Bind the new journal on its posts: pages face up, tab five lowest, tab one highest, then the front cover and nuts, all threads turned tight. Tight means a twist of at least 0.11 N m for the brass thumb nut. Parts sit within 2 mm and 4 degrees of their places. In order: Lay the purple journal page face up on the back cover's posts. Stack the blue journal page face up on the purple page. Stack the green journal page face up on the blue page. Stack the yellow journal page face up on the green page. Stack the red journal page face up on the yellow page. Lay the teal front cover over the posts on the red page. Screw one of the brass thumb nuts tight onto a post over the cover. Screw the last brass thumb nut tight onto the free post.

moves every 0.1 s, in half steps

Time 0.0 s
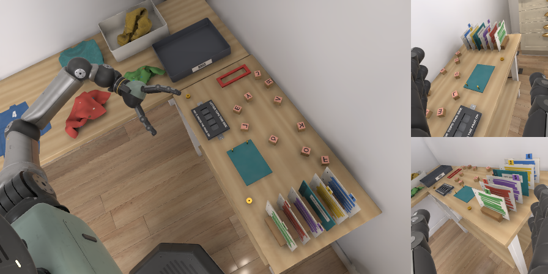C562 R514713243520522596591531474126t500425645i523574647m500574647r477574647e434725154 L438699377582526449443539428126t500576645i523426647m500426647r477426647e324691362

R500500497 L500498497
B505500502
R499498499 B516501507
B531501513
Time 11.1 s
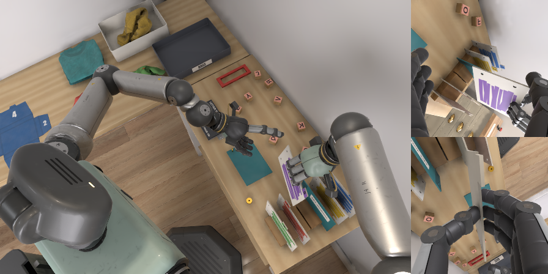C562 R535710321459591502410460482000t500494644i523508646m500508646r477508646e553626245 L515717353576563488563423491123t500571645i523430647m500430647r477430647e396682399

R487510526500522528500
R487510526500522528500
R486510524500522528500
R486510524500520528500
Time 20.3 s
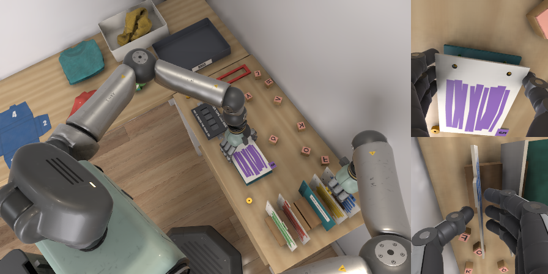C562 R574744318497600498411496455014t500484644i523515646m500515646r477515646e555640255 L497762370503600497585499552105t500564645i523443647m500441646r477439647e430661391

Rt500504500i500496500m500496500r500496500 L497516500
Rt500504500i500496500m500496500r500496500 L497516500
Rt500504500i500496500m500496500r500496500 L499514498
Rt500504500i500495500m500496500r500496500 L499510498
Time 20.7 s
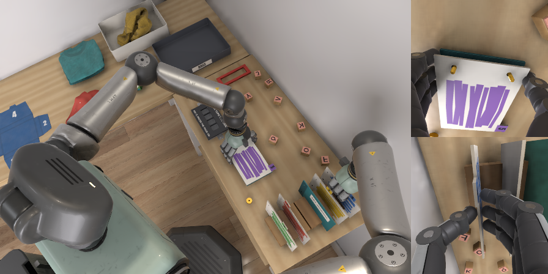C562 R574744318497600498411496455003t500489644i523509646m500509646r477509646e555640255 L497767370503600497585499552105t500564645i523444647m500441646r477439647e431663391

Rt500504500i500495500m500495500r500495500 L499502498
Rt500502500i500495500m500495500r500495500 L497500500
Rt500504498i500498499m500498499r500498499
Rt500514493i500494497m500494497r500494497
Rt500523487i500489494m500490494r500490494 Lt500489501i500505500m500508501r500505500
Rt500524486i500488494m500488494r500488494 Lt500496500i500502500m500503500r500502500
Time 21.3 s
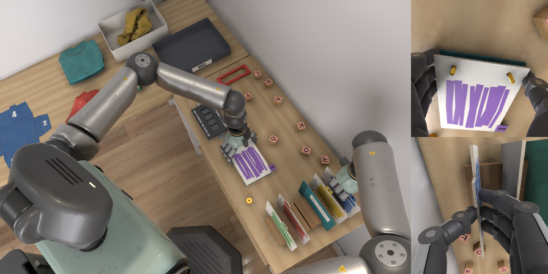C562 R574744318497600498411496455000t500491644i523506646m500507646r477507646e555640255 L497767370503600497585500552105t500564645i523444647m500441646r477439647e431663391

R496496498i500487494m500488494r500488494 Lt500501500i500499500m500499500r500499500
R493488498
R494476499 L499496498i500499500m500499500r500499500
R494458502 L497490500t500500501i500499500m500499500r500499500
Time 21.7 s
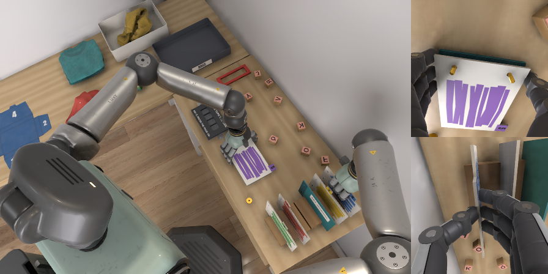C562 R574741318497600498411496455000t500492644i523506646m500506646r477507646e555639254 L497767370503600497585499552109t500566645i523442647m500440646r477437647e431663391

R494440505 L497482500t500502500i500497500m500497500r500497500
R491420512 L499464498502502499500t500506500i500491500m500492500r500493500
R489410519 L500450497502504496500t500507500i500490500m500492500r500492500
R487404523 L504444492501508489500t500504500i500492500r500495500
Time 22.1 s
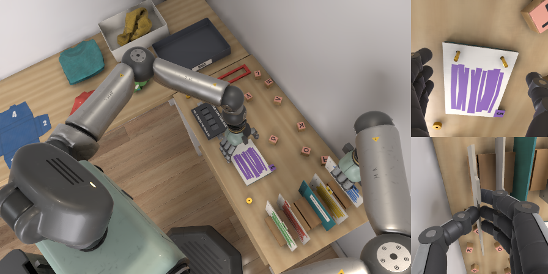C562 R573724322497600498411497455000t500492643i523506646m500507646r477507646e553631254 L497758370505600498586497550123t500572645i523433647m500432646r477429647e429659392

R484404525498500501500e472448530 L510444487504512482500t500501500i500496500r500499500
R480416523499504506500e468444533 L515446483504516476500t500499500r500502500
R475438520500508510500e471456531 L515450483506518475500
R467464516500512516500e481478528 L519450482508520471500
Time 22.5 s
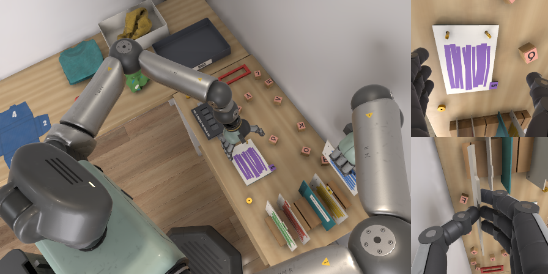C562 R568708327491600498409492459000t500492643i523506646m500507646r477507646e547620258 L501747366523597500590479538123t500571645i523431647m500431646r477431647e423654395

R457490511499516524500e493502523 L519452480508520471500
R455506508498520527500e504518518 L519454480506520472500
R453510509500522528500e506520511 L521452481506520472500
R452510507500522528500e507518505 L519452482506520472500
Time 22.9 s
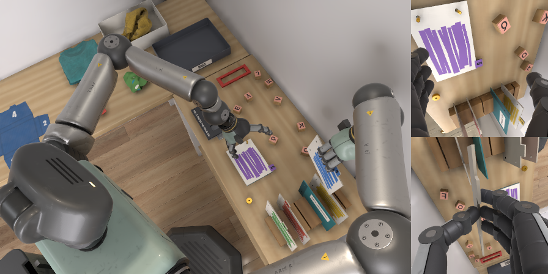C562 R558709329471596500408472473000t500492643i523506646m500507646r477507646e547621260 L507736362543590500588458523123t500572645i523431647m500431646r477431647e415651398

R449510507500520528500e510524503 L518452481506520472500
R449510507500520528500 L518452481505520471500
R449512507498522530500 L519452482505520471500
R449512507500522528500 L519452482506520472500
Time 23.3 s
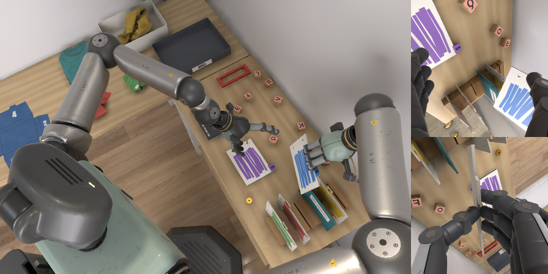C562 R547711331452587505413453489000t500492643i523506646m500507646r477507646e551628259 L511725358561579496579439508123t500572645i523431647m500431646r477431647e407651400

R451510506500520528500t500522488i500486493 L519454482506520472500
R452510504500520528500 L518454481506520472500
R451510506500522528500 L518458484505518473500
R452510507500520528500 L511470489504514482500
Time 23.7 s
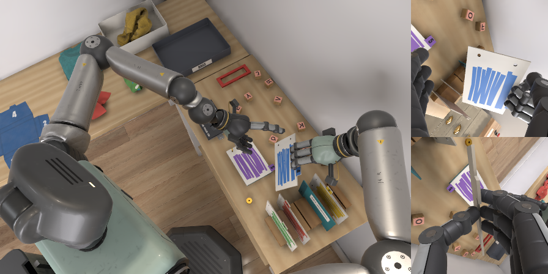C562 R536713333436576513424435502000t500492644i523506646m500507646r477507646e555638252 L516716354574566489566425494123t500572645i523431647m500431646r477431647e400654402

R455510505498518527500 L507480492503508488500
R467506503499514518500
R481502502500510510500 L499496498500502497500
R490500500502504506500 L499496498
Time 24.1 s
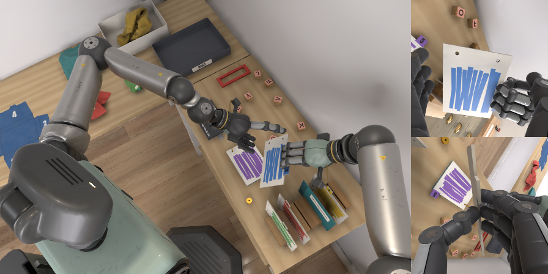C562 R530715334429567519433426509000t500492644i523506646m500507646r477507646e558647247 L517714354577563488562422491123t500572645i523431647m500431646r477431647e398655402

R493500501
hold
hold
hold
L500504497
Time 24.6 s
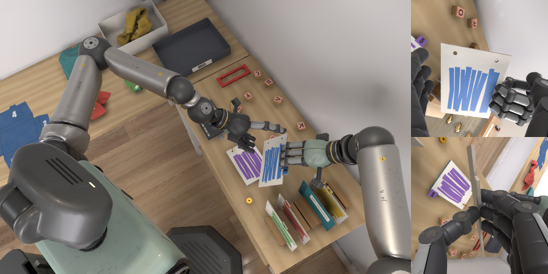C562 R529715334428567519434426509000t500492644i523506646m500507646r477507646e558648247 L517714354577563488562422492123t500572645i523431647m500431646r477431647e398655402

L506512495502500499500
L513520494504500499500
R499498498 L518526494e529510498
L519526492
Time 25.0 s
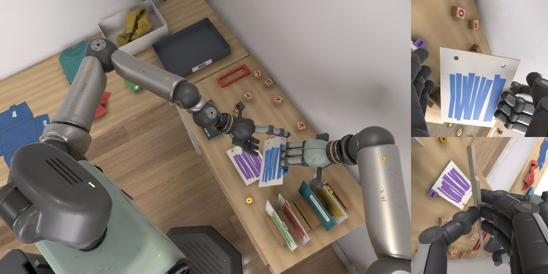C562 R530715334428567519433426509000t500492644i523506646m500507646r477507646e558647247 L521719353577563489562422490123t500572645i523431647m500431646r477431647e402657401

L519522495502500499500
L513514494
L509508498
hold
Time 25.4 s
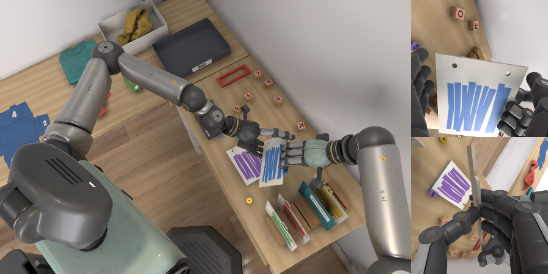C562 R530715334428567519433426509000t500492644i523506646m500507646r477507646e558647247 L524722352577563489562422490123t500572645i523431647m500431646r477431647e406659401

hold
Lt500498500i500502500m500503500r500501500
Lt500494500i500505500m500506500r500505500
L499498498m500506500
Lt500496500i500504500m500506500r500504500
Lt500497500i500504500m500506500r500504500
Li500504500m500506500r500504500
Lt500497500i500504500m500501500r500504500
Rt500521488i500485492m500487494 Lt500502500i500504500r500499500
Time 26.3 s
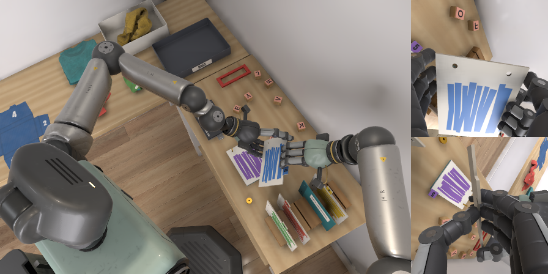C562 R530715334428567519433426509000t500492644i523506646m500507646r477507646e558647247 L524722352577563489562422490108t500565645i523440647m500440646r477438647e406659401

Li500504500
Li500505500
R496498498498500501500 Li500500499
Lt500492501i500502500m500504501r500503500
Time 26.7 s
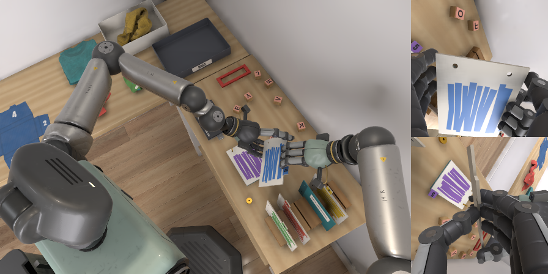C562 R530715334428567519434426509000t500492643i523506646m500506646r477507646e558647247 L524722352577563489562422490110t500567645i523443647m500439646r477436647e406659401

Lt500486502i500504501m500507501r500506501
Lt500483502i500507501m500509501r500508501
Li500508501m500509501
Lt500485501i500509501m500510501r500508501
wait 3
Rt500511495i500493496m500494497r500493497
Rt500499500i500499500m500499500r500499500
Ri500501500m500501500r500501500
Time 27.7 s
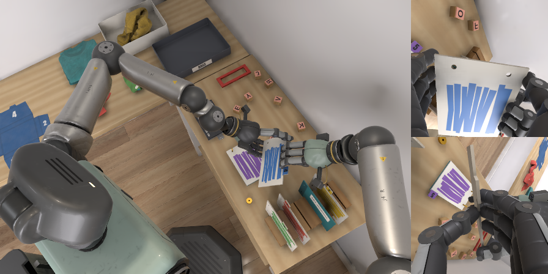C562 R530715334428566519434425509000t500491644i523507646m500507646r477507646e558647247 L524722352577563489562422490105t500563645i523443647m500441646r477439647e406659401

hold
Rt500500499i500501500m500501500r500501500
Rt500499500m500501500
Rt500495500i500505500m500505500r500505500
Rt500492501i500507500m500507500r500508500
Rr500506500
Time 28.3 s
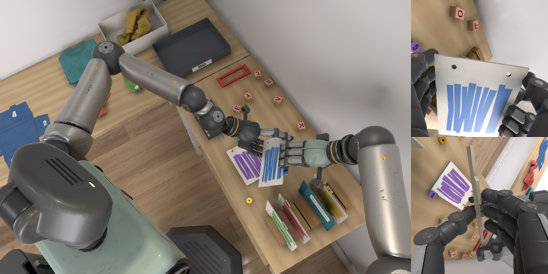C562 R530715334428566519434425509011t500485644i523513647m500513646r477514646e558647247 L524722352577563489562422490105t500563645i523443647m500441646r477439647e406659401

Rt500496501i500504500
Ri500502500
hold
R502496499
R508488497
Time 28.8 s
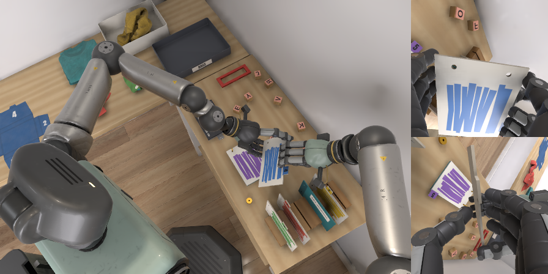C562 R530714334428566519434425509016t500482645i523516647m500516647r477516647e558647247 L524722352577563489562422490105t500563645i523443647m500441646r477439647e406659401

R513484490500498497500 L496502501500498503500
R515484480501496492500 L491506502499496506500
R509496470502490486500 L485514504497490512500
R497512461501484479500 L479524509496484521500
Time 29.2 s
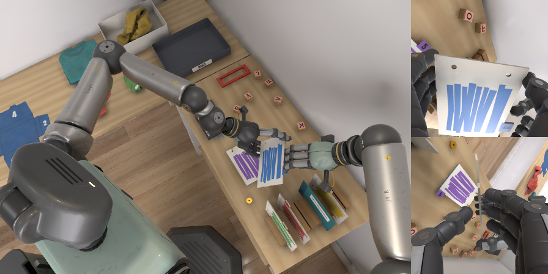C562 R533712330431570517429429506016t500482645i523516647m500516647r477516647e558643245 L522724353574566491566425493105t500563645i523443647m500441646r477439647e407658400

R487524457500480474500 L474530513494480528500
R481530456500480472500 L471532515494478531500
R481530456500480472500 L471532515495478529500
R480532455500478472500e499486486 L470534514494478531500
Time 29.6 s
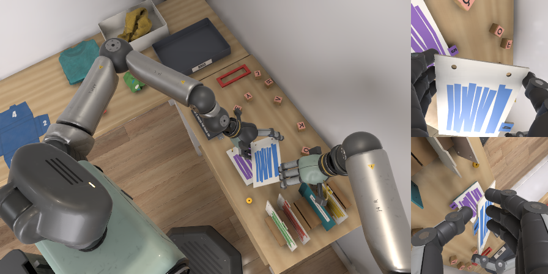C562 R530720319447584507415447492016t500482645i523516647m500516647r477516647e558641241 L516733357557582499582443510105t500563645i523443647m500441646r477439647e414655398

R480532455500478472500e499486486 L470536514494478531500
R480530455500478472500e499488488 L470536516494478531500
R482528455502480473500e499492488 L471534515494478531500
R484528454502480473500 L471534515495478529500
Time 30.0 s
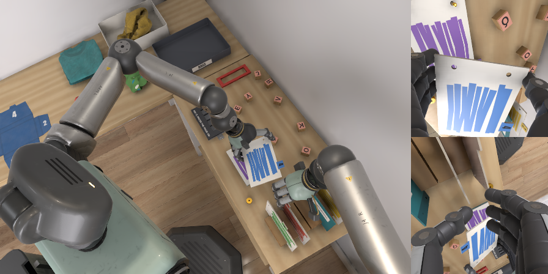C562 R527727309465594501409466477016t500482645i523516647m500516647r477516647e557638237 L509742360536593503590464527105t500563645i523443647m500441646r477439647e422654396

R487526452500478472500 L471536515495478529500
R490524452500478472500 L471538515494478531500
R488524453500480472500 L472536517492478529500
R490522455502480473500 L471536515492478529500e535508483
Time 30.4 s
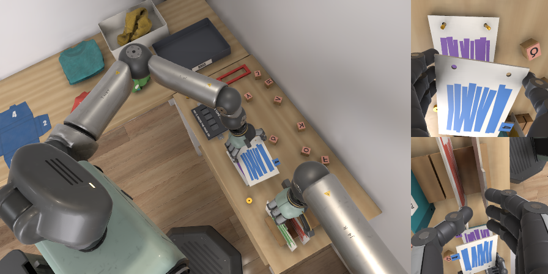C562 R525733299486599498409486462016t500482645i523516647m500516647r477516647e557637234 L503750364514599502589487543105t500563645i523443647m500441646r477439647e429656392

R491518463501484479500 L473538514495482527500e538504480
R493512475499490486500 L480536511496486521500e535500480
R494506487499494493500 L488532507497490512500e524504486
R495502494 L494522505e512506493
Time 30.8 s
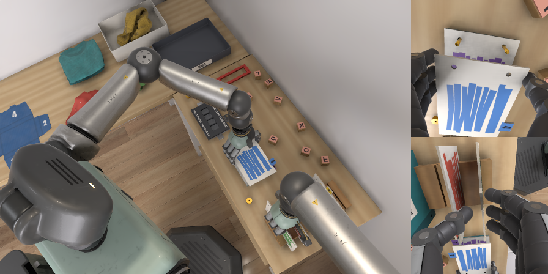C562 R525736294495600498411494455016t500482645i523516647m500516647r477516647e557637234 L499759366500600500585500552105t500563645i523443647m500441646r477439647e435657388

R498498497500500497500 L496510501
L496502498500500500500
L496502498
hold
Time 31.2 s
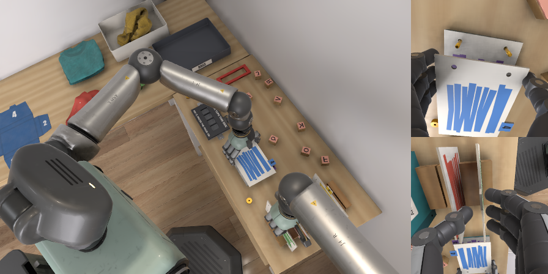C562 R525736293496600498411495455016t500482645i523516647m500516647r477516647e557637234 L499760366500600500585500552105t500563645i523443647m500441646r477439647e436657388

hold
hold
R494504499 L495498504
R495510497498498501500 L493498508
R493516495 L490500513500500497500
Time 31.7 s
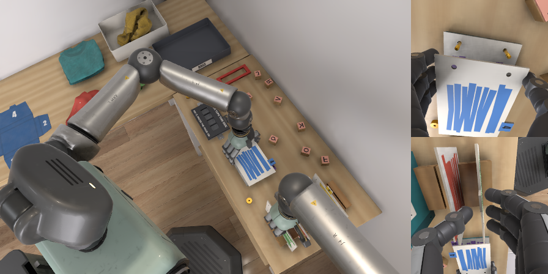C562 R524737293495600497411495455016t500482645i523516647m500516647r477516647e557638234 L499760367500600500585500552105t500563645i523443647m500441646r477439647e435657388

R495522497 L487502516
R495524497 L487504516499500498500
R496522498 L490506510
R496518498 L495508504499500498500
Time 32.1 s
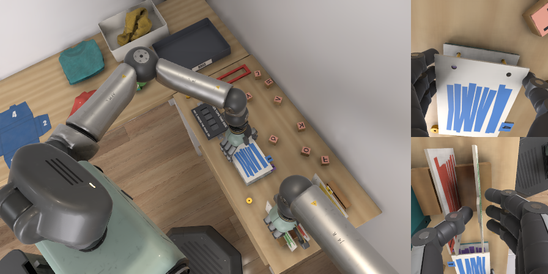C562 R524742293495600497411494455016t500482645i523516647m500516647r477516647e558641235 L497761370501600499585499552105t500563645i523443647m500441646r477439647e432658390

R497512500t500502500i500498500m500498500r500498500 L497508500
R497504500t500505500i500495500m500495500r500495500e501498504 L497510500
R497500500e499494506 L497512500
Rt500505500i500495500m500495500r500495500 L497516500
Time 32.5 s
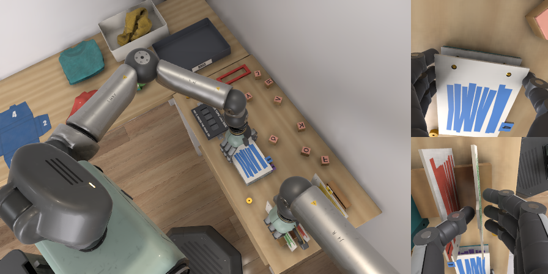C562 R524744293495600497411494455011t500485645i523513647m500513647r477513647e558641236 L497763370502600499585499552105t500563645i523443647m500441646r477439647e432659390

Rt500505500i500495500m500495500r500495500 L497518500
Rt500505500i500495500m500495500r500495500 L499512498
Rt500505500i500495500m500495500r500495500 L499506498
Rt500501500i500499500m500499500r500499500 Lt500484502i500507500
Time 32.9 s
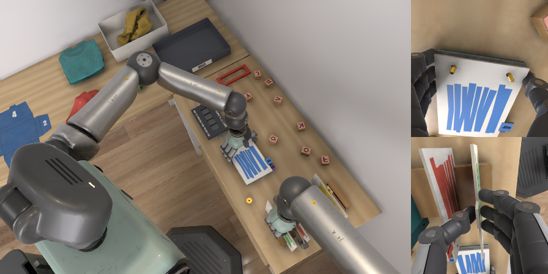C562 R524744293495600497411494455001t500489645i523508647m500508647r477508647e558641236 L497767370501600499585499552105t500563645i523443646m500441646r477439647e433661390

Rt500510495i500495497m500496497r500495497
R499500498t500519489i500490495m500491495r500491495
Rt500525484i500487493m500487493r500487493
Rt500523486m500488494r500488494 Lt500488502i500505501m500507501r500506501
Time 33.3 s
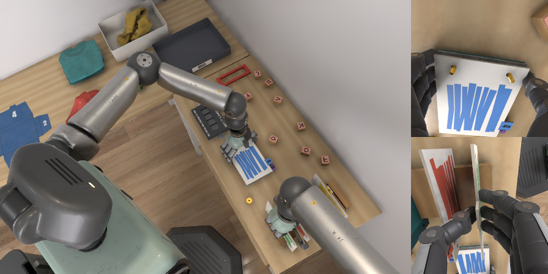C562 R524744292495600497411494455000t500492644i523507646m500507646r477506646e558641236 L497767370502600499585499552105t500563645i523443646m500441646r477439647e433662390

Ri500487494m500487495 Lt500496501i500502501m500502501r500502501
R494494499 Lt500501500i500499500m500499500r500499500
R493486498
R494474499 Lt500501500i500499500m500499500r500499500
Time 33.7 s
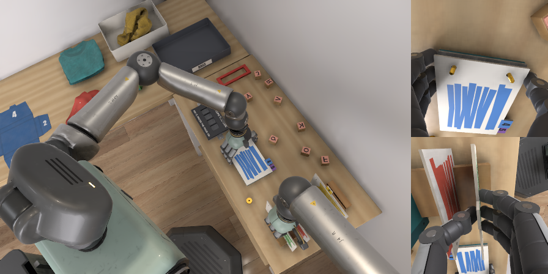C562 R523743292495600497411494455000t500492644i523507646m500506646r477506646e558640236 L497767370502600499585499552108t500565644i523442646m500440646r477437647e433662390

R495452504 L497492500i500499500r500499500
R493428511 L497482500t500503500i500497500m500497500r500497500
R491410517e482438504 L499464498500502497500t500506500i500492500m500494500r500494500
R489400524e475422507 L500448497501504494500t500507500i500491500m500492500r500492500
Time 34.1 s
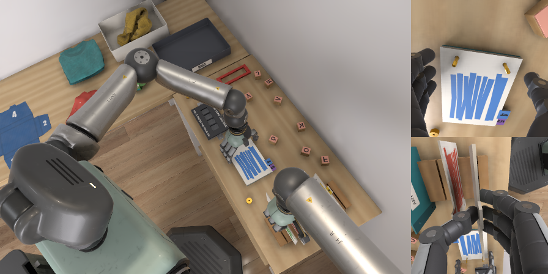C562 R523726295495600497411495455000t500492644i523507646m500507646r477507646e556632234 L497761370503600499586498551117t500569644i523436646m500435646r477432647e432659390

R487398528e469416509 L505442493503508490500t500504500i500492500r500495500
R488404530500502503500e468426508 L511444489505512483500r500499500
R495428532500508510500e479456506 L515448483504516476500t500499500r500502500
R502458534498512517500 L516454482505520473500
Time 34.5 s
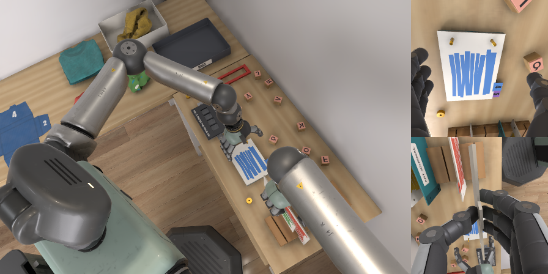C562 R521708302491600497410491458000t500492644i523507646m500507646r477507646e550617235 L500750367517599501589484542124t500571644i523430646m500430646r477430647e426653393

R509484541499518524500 L518454481506522472500t500500501
R512502544500522528500 L519452480505520471500t500500501
R514512540498522530500 L519454480505520471500
R511512540498522530500 L518452481506520472500
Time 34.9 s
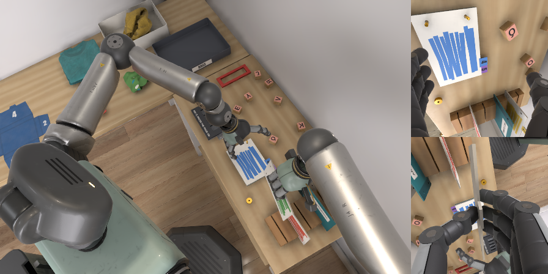C562 R524709312469595499408470473000t500492644i523507646m500507646r477507646e552621238 L505740363538592501589463526124t500572645i523430646m500430646r477431647e418650397

R511510540500524528500 L516452482506520472500
R511510540501524530500 L518452481505520471500
R511512540499524531500 L518454481505520471500
R511512543499524531500 L518454481506522472500
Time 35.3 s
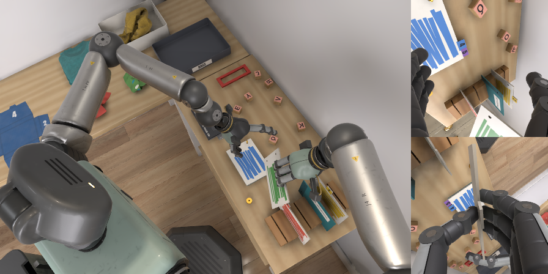C562 R526711321448586505414449490000t500492644i523507646m500507646r477507646e555629242 L510729359557582498582443511123t500571645i523430646m500430646r477431647e409649399

R511512543500522528500 L518454481506522472500e463500509
R512512541500522528500 L518454481505520471500e463506509
R510510538500524528500 L516454482503520472500
R507508535498522527500t500522488m500487494 L516458485506518475500
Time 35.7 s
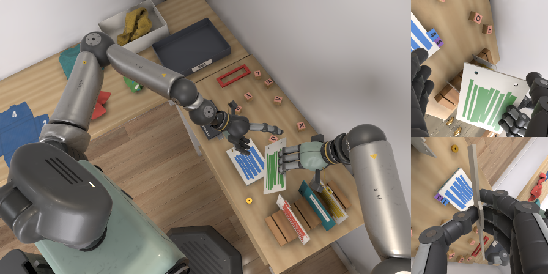C562 R528714331433573514427432505000t500492644i523507646m500507646r477507646e557638246 L515719355572569491569427496123t500571645i523430646m500430646r477431647e402650401

R507508525501516520500 L511470489504514482500
R504504515501508512500 L507482492501508489500
R499500506501504507500 L501490494499504493500
R497498502 L499494496
